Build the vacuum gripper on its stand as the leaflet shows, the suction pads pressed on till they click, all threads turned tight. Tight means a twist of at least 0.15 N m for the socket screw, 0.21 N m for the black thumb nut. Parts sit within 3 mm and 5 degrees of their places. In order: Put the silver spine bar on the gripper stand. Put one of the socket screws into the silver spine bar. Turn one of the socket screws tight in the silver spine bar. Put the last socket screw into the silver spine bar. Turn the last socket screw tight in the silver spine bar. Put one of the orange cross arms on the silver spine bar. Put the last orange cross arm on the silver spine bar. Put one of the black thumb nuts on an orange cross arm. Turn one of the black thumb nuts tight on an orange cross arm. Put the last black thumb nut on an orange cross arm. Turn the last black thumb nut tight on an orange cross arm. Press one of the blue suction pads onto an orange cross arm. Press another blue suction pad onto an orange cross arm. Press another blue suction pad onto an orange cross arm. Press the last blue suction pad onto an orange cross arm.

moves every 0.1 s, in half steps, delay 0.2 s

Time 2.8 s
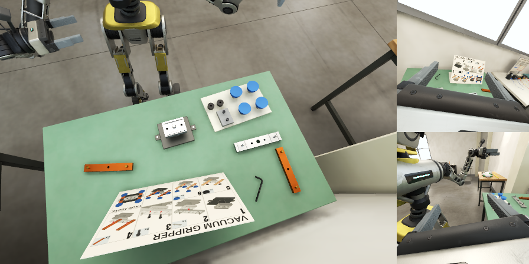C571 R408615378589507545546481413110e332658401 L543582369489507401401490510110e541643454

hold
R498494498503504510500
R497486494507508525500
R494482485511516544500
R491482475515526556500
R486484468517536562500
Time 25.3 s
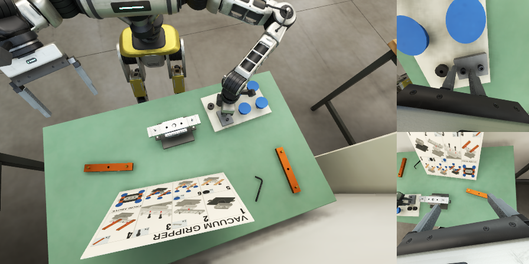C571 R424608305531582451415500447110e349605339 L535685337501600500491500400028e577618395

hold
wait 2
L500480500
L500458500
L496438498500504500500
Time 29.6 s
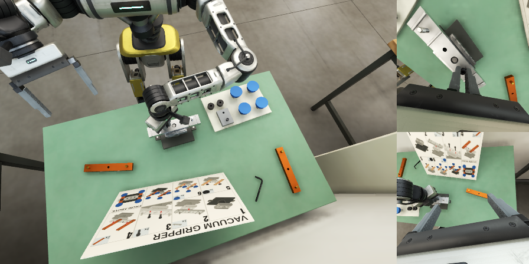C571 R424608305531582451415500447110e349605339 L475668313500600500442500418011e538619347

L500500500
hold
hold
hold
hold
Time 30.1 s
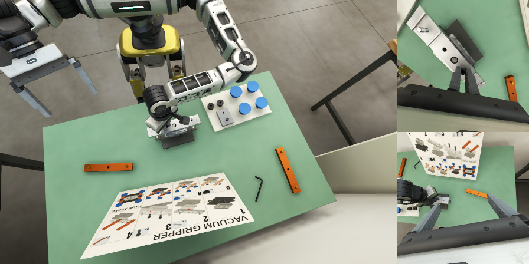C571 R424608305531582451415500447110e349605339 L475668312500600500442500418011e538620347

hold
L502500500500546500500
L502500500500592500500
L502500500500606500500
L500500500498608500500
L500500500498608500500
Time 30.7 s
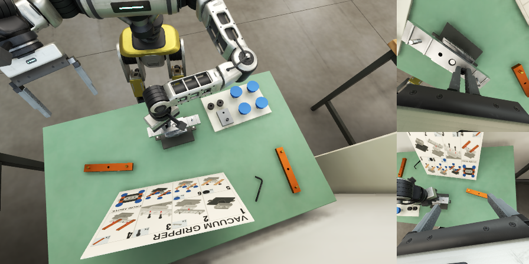C571 R424608305531582451415500447110e349605339 L475668312500600500418500442011e538619347

L502500500500608500500
L502500500500608500500
L502500500500608500500
L502500500500610500500
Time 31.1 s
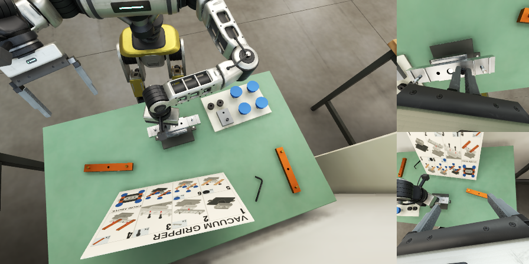C571 R424608305531582451415500447110e349605339 L475668312500600500402500521011e539617347

L502500500500610500500
L502500500500608500500
L502500500500608500500
L502500500500608500500
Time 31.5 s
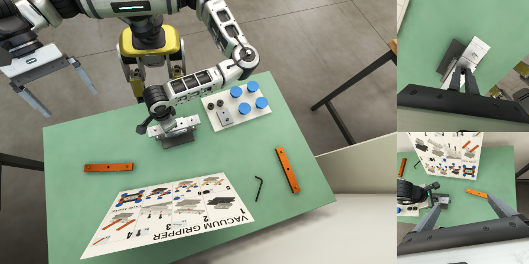C571 R424608305531582451415500447110e349605339 L475668313500600500441500581011e539616346

L502500500500608500500
L502500500500608500500
L502500500500608500500
L502500500500608500500
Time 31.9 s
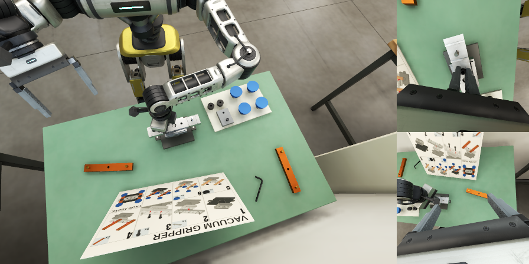C571 R424608305531582451415500447110e349605339 L475668313500600500529500596011e539614346

L502500500500608500500
L502500500500608500500
L502500500498610500500
L502500500498610500500
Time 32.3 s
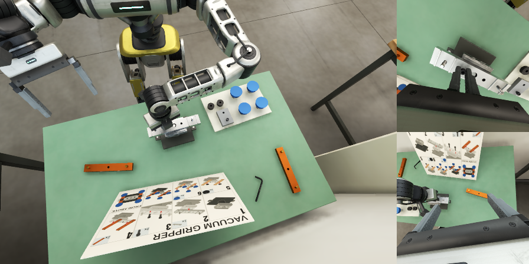C571 R424608305531582451415500447110e349605339 L475668313500600500590500544011e539613346

L502500500500608500500
L502500500500608500500
L502500500500600500500
L502500500500562500500
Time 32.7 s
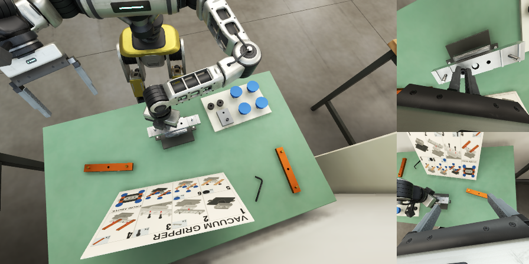C571 R424608305531582451415500447110e349605339 L475668313499600500593500463011e539612346

L502500500500522498500
hold
hold
L502500500500498500510
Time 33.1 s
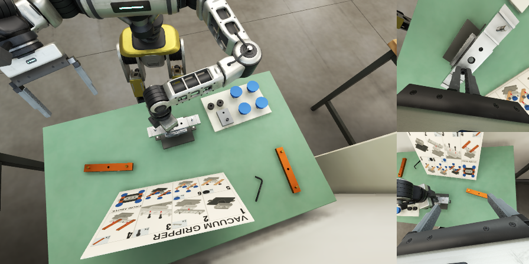C571 R424608305531582451415500447110e349605339 L475668313500600500565500424011e539612346

L502500500500488500500
L502500500500446500500
L498500498500404500500
L498500498500386500500
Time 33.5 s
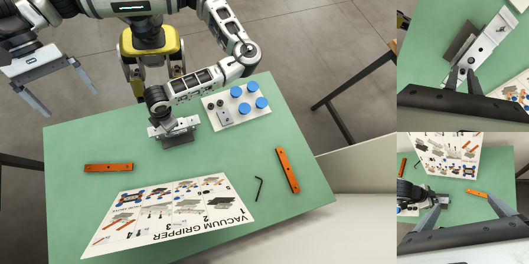C571 R424608305531582451415500447110e349605339 L475668313500600500566500425021e539612346

L498500500500384500500
L500500502500384500500e500498500
L500500500502384500500
L500500500502382500500
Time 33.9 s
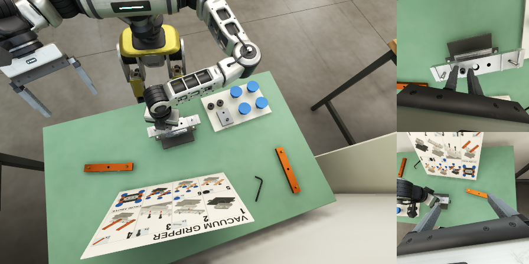C571 R424608305531582451415500447110e349605339 L475668312500600500599500486021e539613346

L500500500500382500500
L500500500500384500500
L500500500500384500500
L500500500500382500500
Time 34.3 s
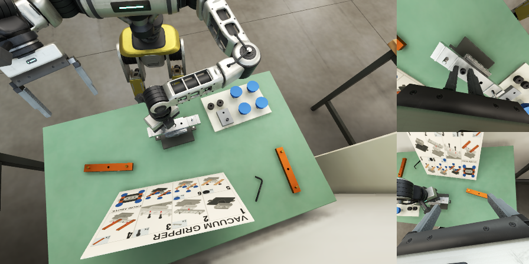C571 R424608305531582451415500447110e349605339 L475668312500600500573500568021e539613346

L500500500500384500500
L500500500500384500500
L500500500500382500500
L500500500500382500500
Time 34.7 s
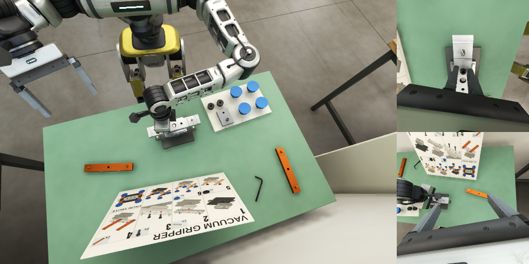C571 R424608305531582451415500447110e349605339 L475668312500600500483500599021e539615346

L500500500500384500500
L500500500500384500500
L500500500502384500500
L500500500502384500500
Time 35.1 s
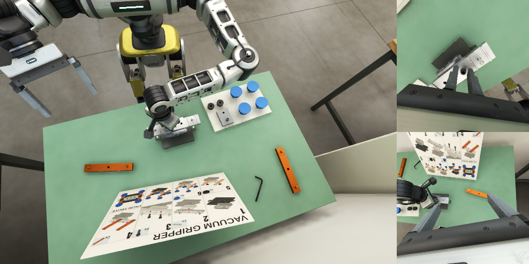C571 R424608305531582451415500447110e349605339 L475668312500600500413500548021e539617347

L500502500500382500500
L500500500500382500500e500502500
L500500500500392498478
L500500500500434498500
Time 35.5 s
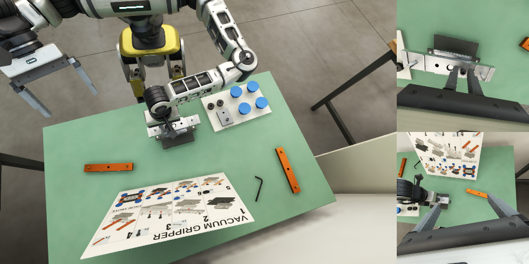C571 R424608305531582451415500447110e349605339 L475668312499600500404500473021e538619347

L500500500500476500500
hold
L500500500500508500500
L500500500500550500500
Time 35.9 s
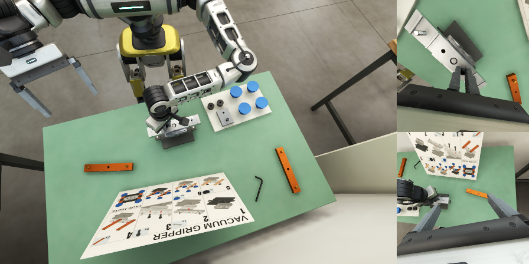C571 R424608305531582451415500447110e349605339 L475669312500600500438500421012e538619347

L500500500500594500500
L500500500500614500500
L500500500500618500500
L500500500500618500500
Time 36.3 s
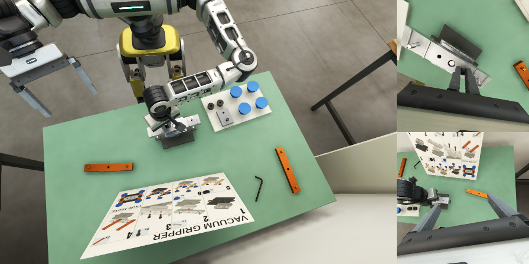C571 R424608305531582451415500447110e349605339 L475669312500600500420500440012e538618347

L500500500500616500500
L502500500500616500500
L502500500500618500500
L502500500500618500500
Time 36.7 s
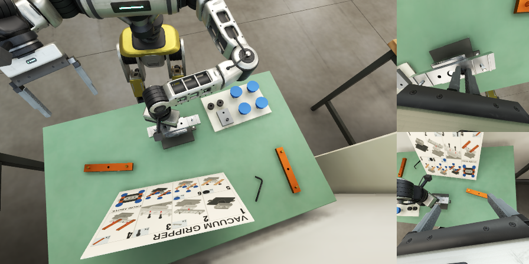C571 R424608305531582451415500447110e349605339 L475669312500600500406500534012e538617346

L502500500500616500500
L502500500500616500500
L502500500500618500500
L502500498500618500500
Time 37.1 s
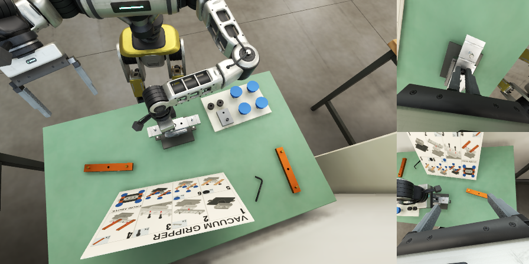C571 R424608305531582451415500447110e349605339 L475669312500600500468500595012e539615346

L502500498500616500500
L502500498500616500500
L502500498498618500500
L502500498498618500500
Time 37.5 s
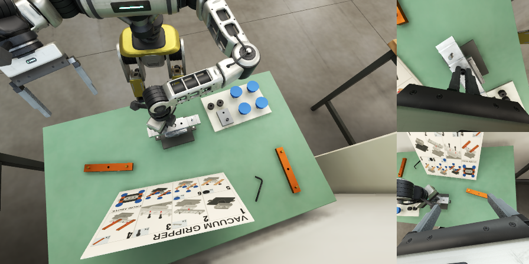C571 R424608305531582451415500447110e349605339 L475669313500600500554500584012e539614346

L502500498500616500500
L502500498500616500500
L502500498498618500500
L500500498498618500500
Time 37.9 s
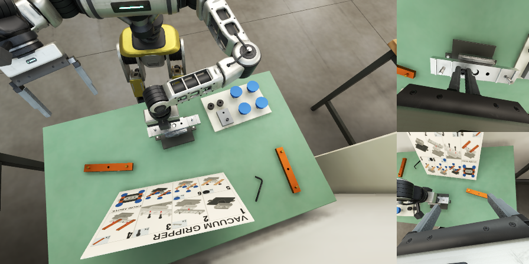C571 R424608305531582451415500447110e349605339 L475669313500600500599500511012e539613346

L500500498500608500500
L500500498500568500500
hold
hold
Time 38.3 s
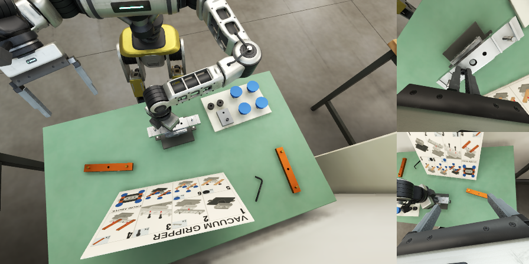C571 R424608305531582451415500447110e349605339 L475669313500600500573500432012e539612346

hold
L500500498500498500510
L500500498500488500500
L500500500500448500500
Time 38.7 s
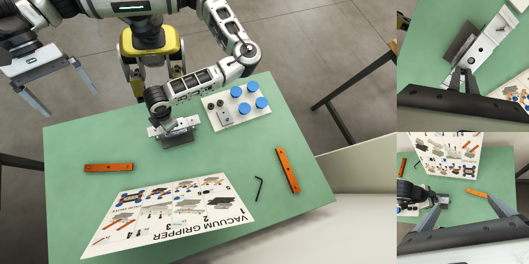C571 R424608305531582451415500447110e349605339 L475669313500600500565500424012e539612346

L500500500500406500500
L500500500500388500500
L500500500500384500500
L500500502500382500500
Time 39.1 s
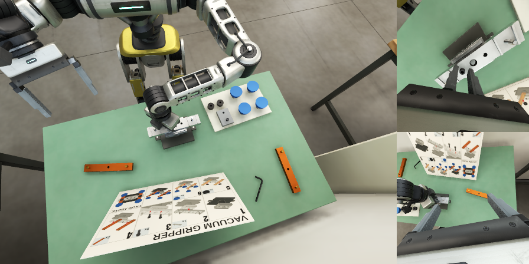C571 R424608305531582451415500447110e349605339 L475669312500600500583500445022e539612346

L500500500500382500500
L500500500500384500500
L500500500500384500500e500500500
L498500500500384500500
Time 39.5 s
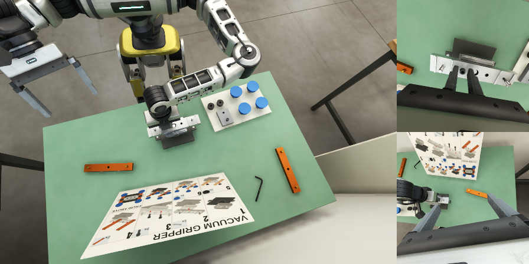C571 R424608305531582451415500447110e349605339 L475669312500600500595500530022e539613346

L498500500500382500500
L500502500500382500500
L500500500500384500500
L500500500500384500500
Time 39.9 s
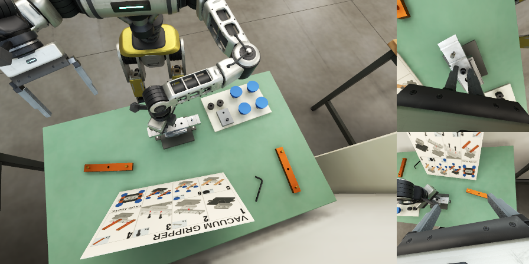C571 R424608305531582451415500447110e349605339 L475669312500600500537500593022e539614346

L500500500500384500500
L500500500500382500500
L500500500500382500500
L500500500500384500500
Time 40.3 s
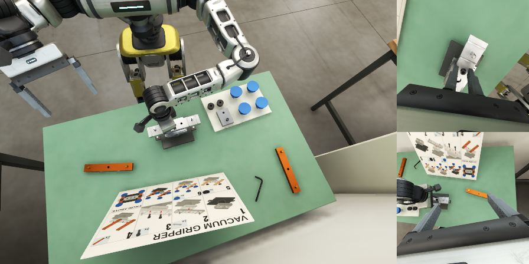C571 R424608305531582451415500447110e349605339 L475669312500600500442500582022e539616346

L500500500500384500500
L500500500500384500500
L500500500500384500500e500502500
L500500500500382500500
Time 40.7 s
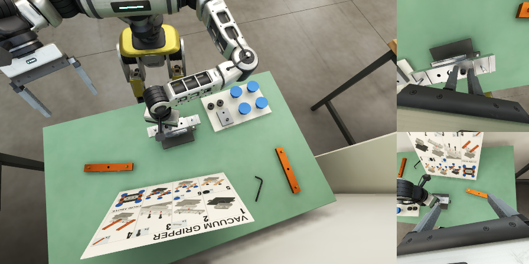C571 R424608305531582451415500447110e349605339 L475669312500600500400500506022e538618347

L500500500500390500478
L500500500500432500500
hold
hold
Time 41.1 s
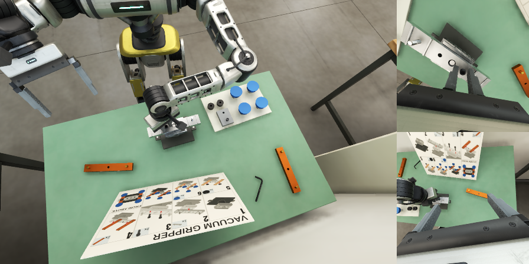C571 R424608305531582451415500447110e349605339 L475669312500600500431500428022e538619347

L500500500500508500500
L500500500500550500500
L500500500500594500500
L500500500500612500500
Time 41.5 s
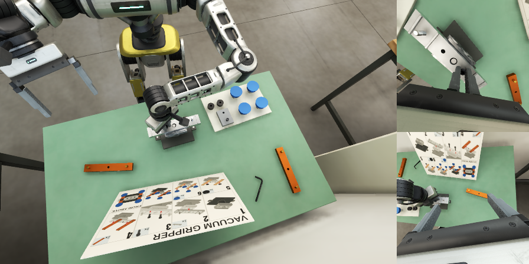C571 R424608305531582451415500447110e349605339 L475669312500600500437500423012e538620347

L500500500500616500500
L500500500500618500500
L500500500500618500500
L502500500500618500500
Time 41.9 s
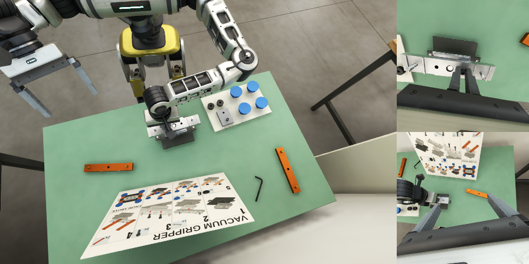C571 R424608305531582451415500447110e349605339 L475669312500600500400500490012e538618347

L502500500500616500500
L502500500500616500500
L502500500500618500500
L502500500500618500500
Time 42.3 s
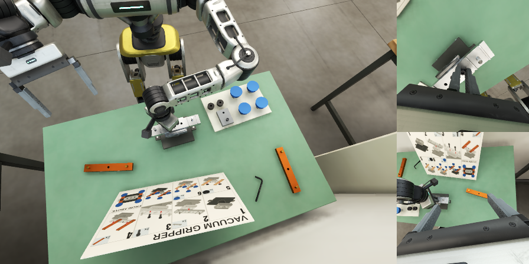C571 R424608305531582451415500447110e349605339 L475669312500600500423500564012e538616346

L502500500500616500500
L502500498500616500500
L502500498500618500500
L502500498500618500500
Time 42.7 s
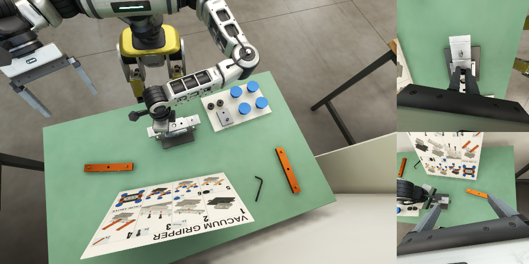C571 R424608305531582451415500447110e349605339 L475669313500600500512500599012e539615346

L502500498500616500500
L502500498500616500500
L502500498498618502500
L502500498498618502500
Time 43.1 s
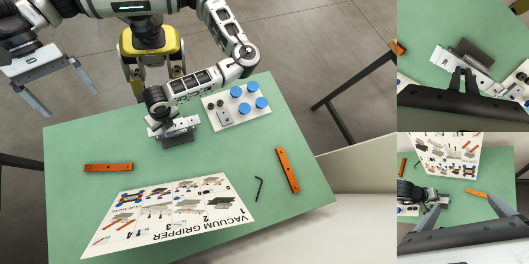C571 R424608305531582451415500447110e349605339 L475669313500600501585500553012e539613346

L502500498500616500500
L500500498500616500500
L500500498498610500500
L500500498498568500500
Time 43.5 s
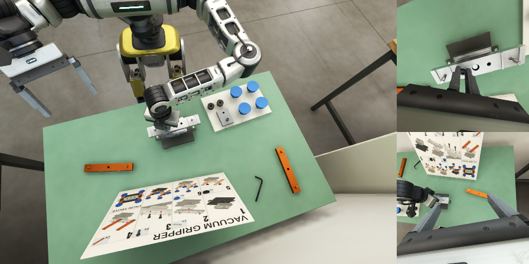C571 R424608305531582451415500447110e349605339 L475669313499600501594501467012e539612346

L500500498500524500500
hold
hold
L500500498498496500510
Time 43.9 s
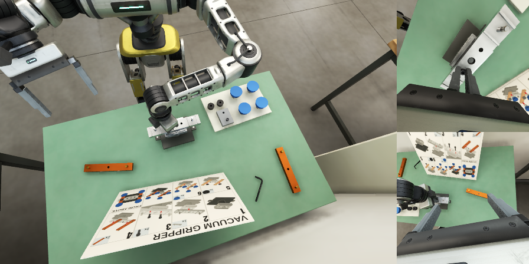C571 R424608305531582451415500447110e349605339 L475669313500600500565501424012e539612346

L500500498498486500500
L500500498500448500500
L500500500502406500500
L500500502500386500500
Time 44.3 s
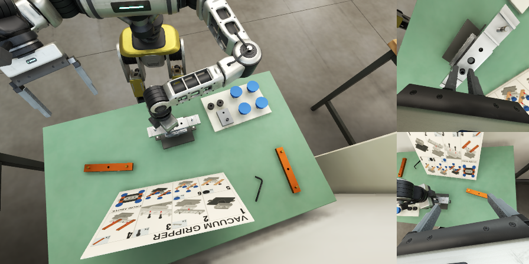C571 R424608305531582451415500447110e349605339 L475669312500600500568500427022e539612346

L498500500500384500500
L500500500500384500500e500500500
L500500500500382500500
L500500500500382500500
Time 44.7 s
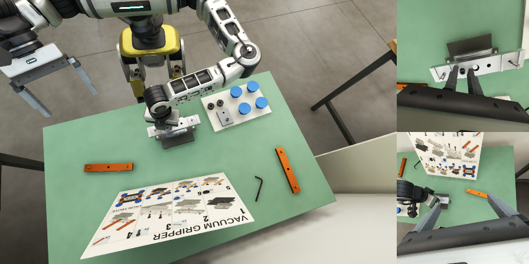C571 R424608305531582451415500447110e349605339 L475669312500600500599500486022e539613346

L500500500500384500500
L500500500500384500500
L500500500500384500500
L500500500500384500500
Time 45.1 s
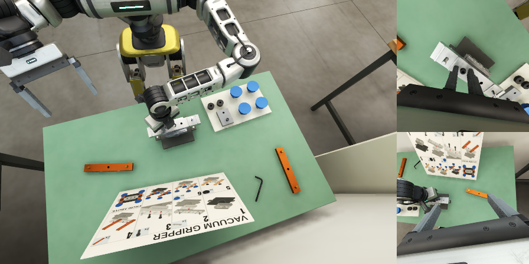C571 R424608305531582451415500447110e349605339 L475669312500600500566500576022e539614346

L500500500500382500500
L500500500500382500500
L500500500500384500500
L500500500500384500500
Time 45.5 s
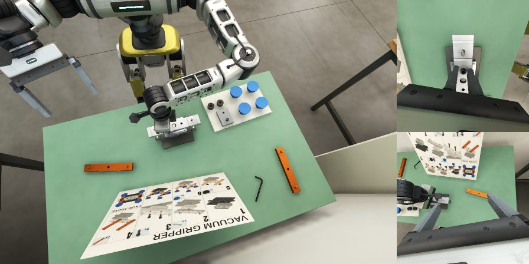C571 R424608305531582451415500447110e349605339 L475669312500600500483500598022e539615346

L500502500500384500500e500502500
L500500500500382500500
L500500500500382500500
L500500500500384500500
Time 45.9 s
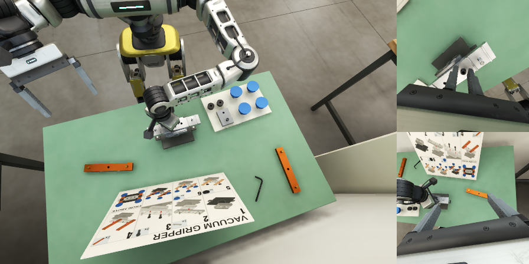C571 R424608305531582451415500447110e349605339 L475669312500600500413500549022e539617347

L500500500500384500500
L500500502500384500500
L500500500500392500478
L500500500500432500500
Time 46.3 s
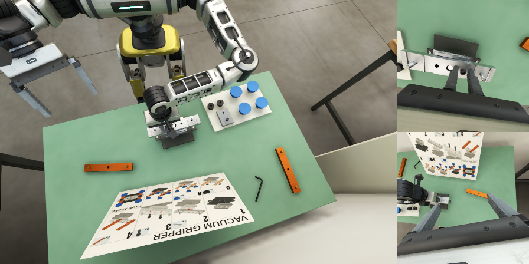C571 R424608305531582451415500447110e349605339 L475669312500600500404500473022e539618347

L500500500500476500500
hold
L500500500500508500500
L500500500500550500500
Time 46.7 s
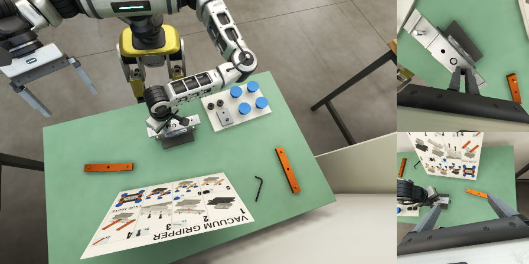C571 R424608305531582451415500447110e349605339 L475669312500600500438500421012e538620347

L500500500500594500500
L500500500500614500500
L500500500500616500500
L500500500500616500500
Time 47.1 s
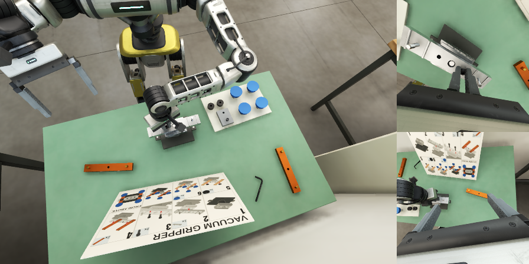C571 R424608305531582451415500447110e349605339 L475669312500600500414500449012e538619347

L500500500500618500500
L502500500500618500500
L502500500500616500500
L502500500500616500500
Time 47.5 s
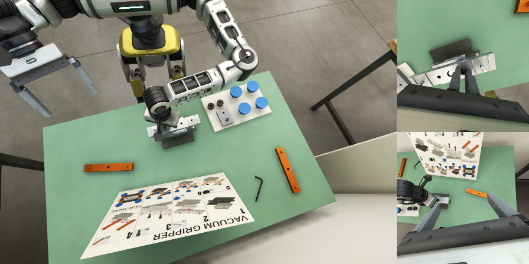C571 R424608305531582451415500447110e349605339 L475669312500600500406500535012e538617347

L502500500500618500500
L502500500500618500500
L502500500500616500500
L502500498500616500500
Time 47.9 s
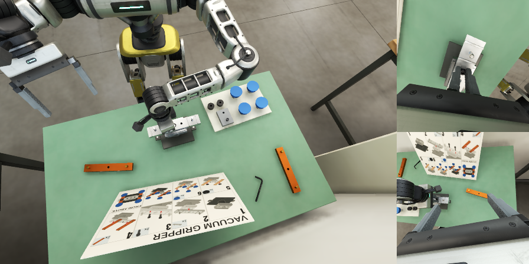C571 R424608305531582451415500447110e349605339 L475669312500600500468500595012e538615346

L502500498500618502500
L502500498500618502500
L502500498498616500500
L502500498498616500500
